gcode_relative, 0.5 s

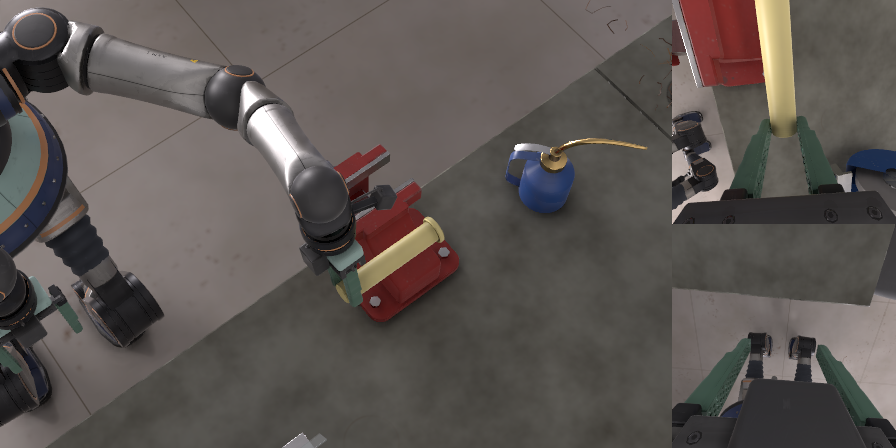R 411 9 998, 0 0 -100, 0 -100 0, 80. L 577 377 968, 16 3 -99, 99 0 16, 30. Camera 1016 76 2232, -37 25 -90, 60 80 -3

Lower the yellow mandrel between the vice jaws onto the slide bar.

T2 G91 G1 X-107.0 Y25.1 Z-2.5 A0.0 B0.1 C0.6 S0.8
